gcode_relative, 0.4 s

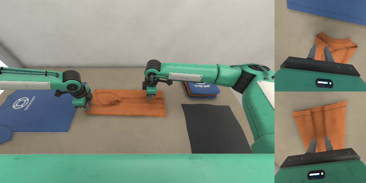R 519 -72 861, 0 0 -100, -100 0 0, 29. L 452 276 857, -1 0 -100, 100 0 -1, 29. Base. Head 0 52. Camera 130 0 1407, 61 0 -79, 0 -100 0

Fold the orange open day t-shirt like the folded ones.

T1 G91 G1 X-4.6 Y8.7 Z2.7 A-0.1 B-0.4 C3.0 S32.4
T2 G91 G1 X6.0 Y-1.7 Z2.0 A-0.1 B0.1 C-3.1 S29.5
